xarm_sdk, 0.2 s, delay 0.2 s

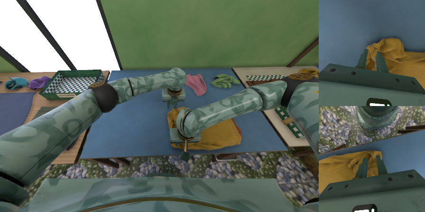R 284 -97 867, -2 0 -100, -4 100 0, 25. L 493 -70 867, 0 1 -100, 5 -100 -1, 25. Base. Head 0 54. Camera 137 0 1369, 58 0 -81, 0 -100 0
right.set_servo_cartesian([283.8, -97.4, 867.1, 179.9, -1.0, -177.8])
right.set_gripper_position(196)
left.set_servo_cartesian([492.8, -70.2, 867.3, -179.7, 0.2, 2.7])
left.set_gripper_position(191)
base.move(0.0, 0.0, 0.0)
head.move(0.0, 54.4)

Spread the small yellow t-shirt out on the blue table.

right.set_servo_cartesian([284.1, -98.3, 848.5, 179.9, -1.0, -177.8])
left.set_servo_cartesian([491.7, -76.6, 848.4, -179.7, 0.2, 2.7])
base.move(0.0, 0.1, 0.0)
